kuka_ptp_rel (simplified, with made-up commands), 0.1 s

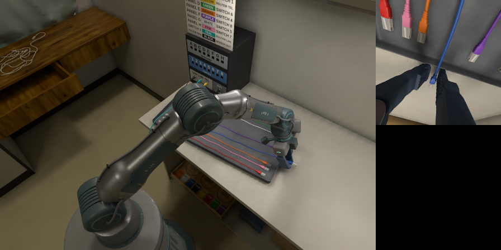R joints 19 50 79 -26 42 77, 667 -299 781, 8 -34 -94, 98 22 0, 19. Torso joints 73. Base. Camera 61 -424 1681, 40 50 -77, 70 -71 -9

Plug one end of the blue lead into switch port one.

PTP_REL {A1 -0.20, A2 0.01, A3 0.25, A4 -0.83, A5 -0.18, A6 1.09}
